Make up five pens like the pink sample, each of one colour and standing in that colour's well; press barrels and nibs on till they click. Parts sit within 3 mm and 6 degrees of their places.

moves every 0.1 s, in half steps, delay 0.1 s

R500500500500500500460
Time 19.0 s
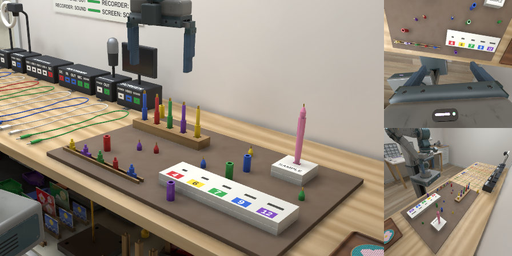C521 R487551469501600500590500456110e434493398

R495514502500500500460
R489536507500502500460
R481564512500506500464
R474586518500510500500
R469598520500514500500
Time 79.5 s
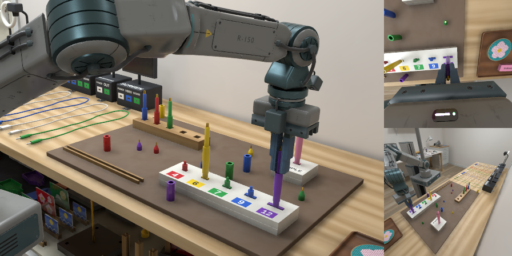C521 R545592441501600500577499437009e468524399

R500506500
R500504500499502502525
hold
R500504500500500500500
hold
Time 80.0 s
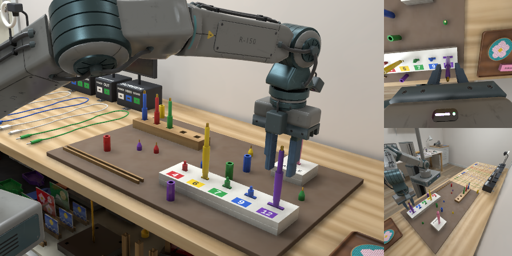C521 R545593441500600500577500436034e468524399

R500496500
R499476502
R499448502
R497418503
R494404511
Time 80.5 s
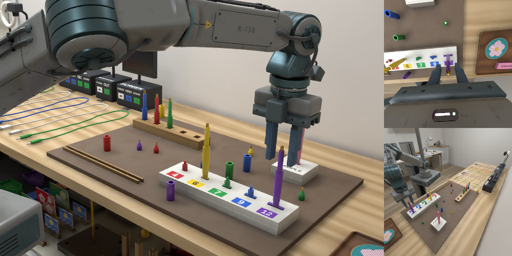C521 R545583441500600500577500436034e467521400

R479422539
R464454568
R454488589
R449506596
R448514598
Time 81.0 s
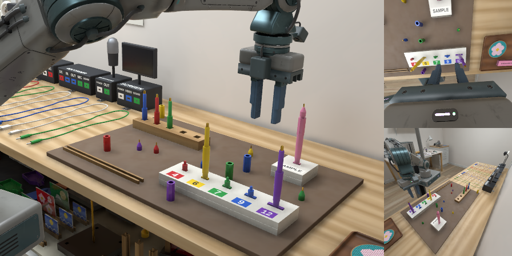C521 R536572459500600500577500436034e464514407

R448516598
R449516596
R447514595e498488544
R448514598e501490549
R448514598e504494551
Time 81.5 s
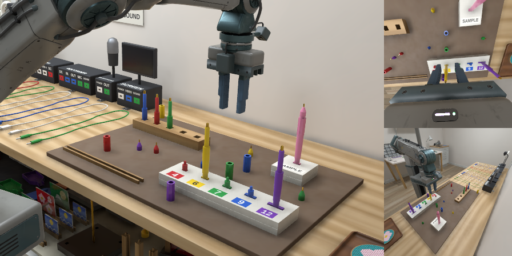C521 R522576485500600500577500436034e464511418

R449514596e506498553
R447514595
R448514598
R448514598
R449516596
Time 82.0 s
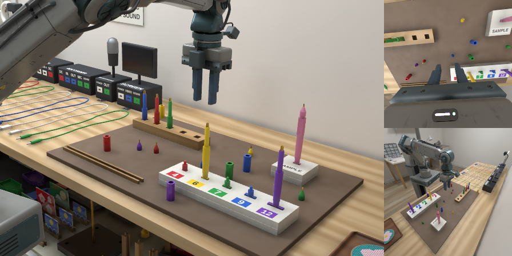C521 R508580511500600500577500436034e465511434

R449516596
R448514598
R448514598
R450516594
R454520588
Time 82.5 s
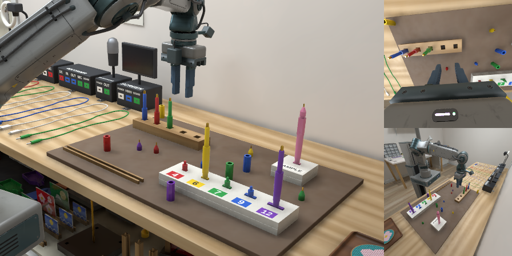C521 R494584536500600500577500436034e466516453

R463518570
R474514548
R489506524
hold
R500500500
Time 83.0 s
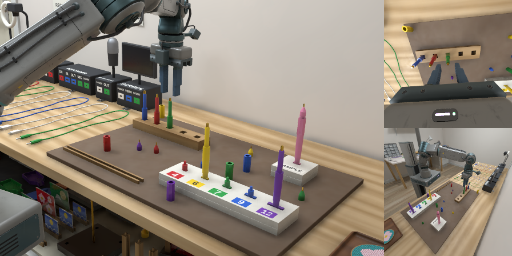C521 R488587547500600500577500436034e465520463

hold
R500502500
R502518501
R502534501
R500548500
R500552500
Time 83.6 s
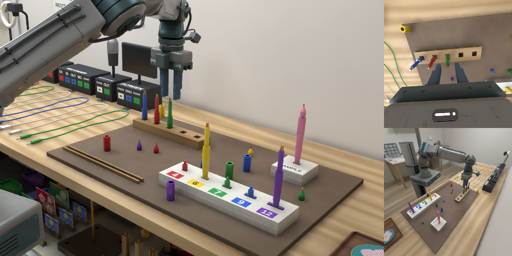C521 R488592548500600500577500436034e466522463

R500548500
R500538500
R500522500
R500512500
hold
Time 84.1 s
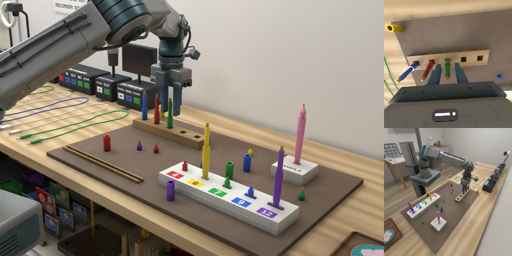C521 R488602548500600500577500436034e468525463

hold
R500500500500500500466
hold
hold
hold
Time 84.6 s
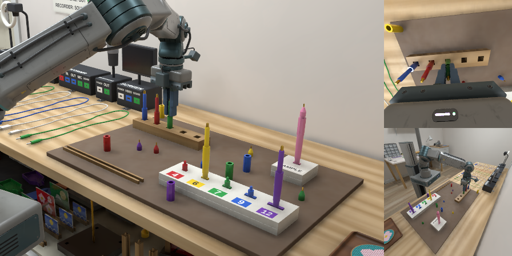C521 R488602548500600500577500436009e468525463

hold
hold
R500476500
R500450500
R501422496
R505412487e479460488
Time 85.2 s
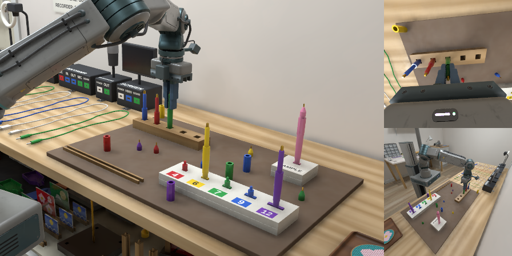C521 R488593547500600500577500436009e466522463

R515426459
R529454428
R539482408
R540496404
R538502403
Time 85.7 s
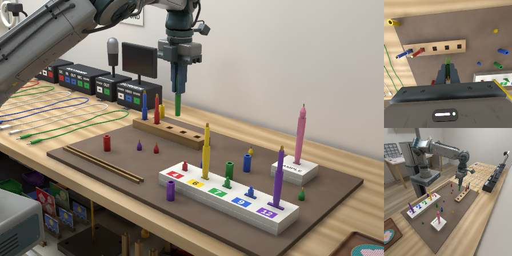C521 R496582529500600500577500436009e465513447

R539502401
R539502401
R540502404
R541502402
R541500402
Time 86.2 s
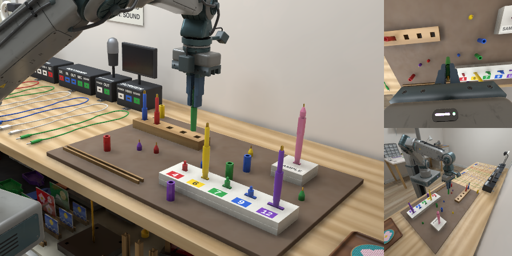C521 R507583503500600500577500436009e464510427

R539500401
R538502403
R540502404
R540504404
R540508406
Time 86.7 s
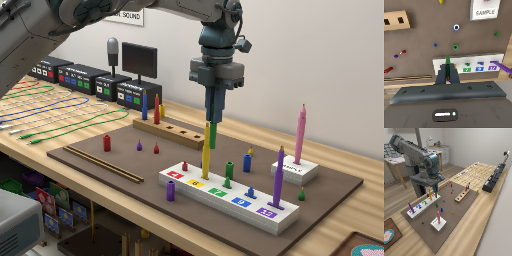C521 R518583477500600500577500436009e461510411

R536512411
R528512431
R519512454
R510508478
hold
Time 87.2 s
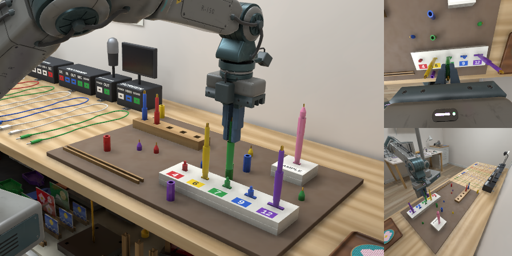C521 R524586462500600500577500436009e461512402

R500498500
hold
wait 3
R498502499
R496504494
R495506492
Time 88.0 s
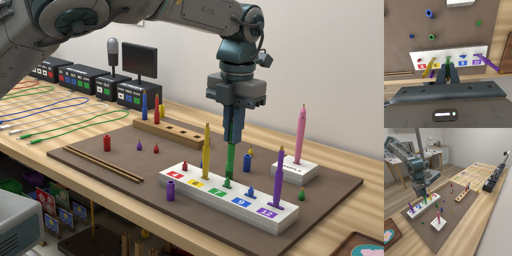C521 R524587461500600500577500436009e460512402

R494506493
R495508496
R497508497
R499508497
R500510500
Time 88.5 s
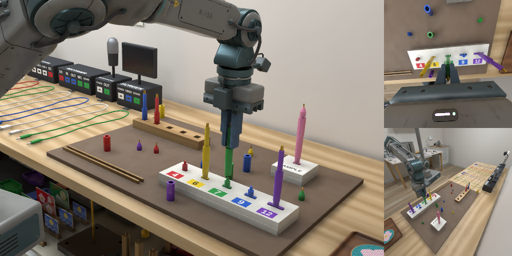C521 R523589460500600500577500436009e460512400

R500512500
R500512500
hold
hold
R500514500
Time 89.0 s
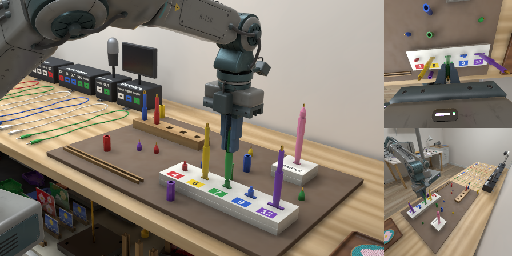C521 R523590460500600500577500436009e460513400

R500520500
R498524499
R500528500
hold
R500520500
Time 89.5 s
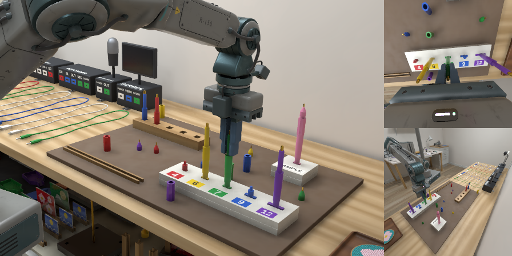C521 R523592460501600500577499436009e461513400

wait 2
R501512498
R501506498
R500504500
R500502500500500500525
Re499496504
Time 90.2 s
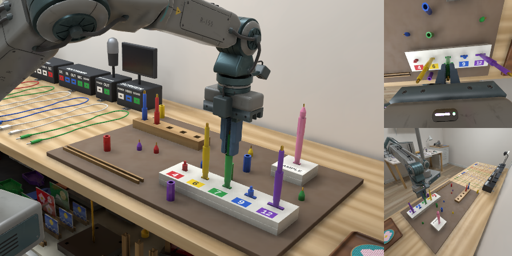C521 R523592460500600500577500436014e461513400

hold
hold
R500496500
R500476500
R500450500
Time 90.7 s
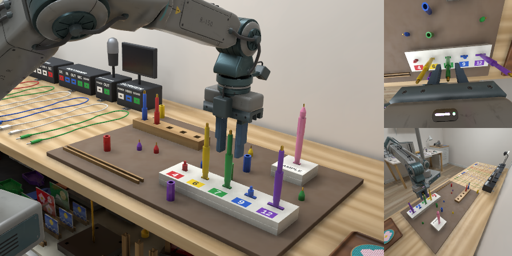C521 R523592460500600500577500436034e460512401

R497422503
R494410511
R481428540
R469460572
R459490592
